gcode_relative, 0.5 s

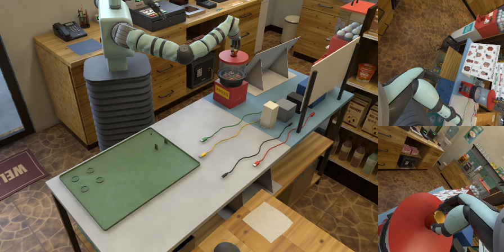R 600 -236 319, 0 -1 -100, 73 69 -1, 22, tips 12 22 104, 20 57 105, 5 56 105. L 299 300 374, 36 -93 -8, -39 -23 89, 81, tips 13 10 103, 18 -89 104, 3 -90 105. Base. Camera -16 -1743 1063, 19 77 -62, 97 -23 1

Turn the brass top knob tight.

T1 G91 G1 X0.6 Y0.2 Z-0.3 A-0.1 B0.0 C-50.7 S6.8
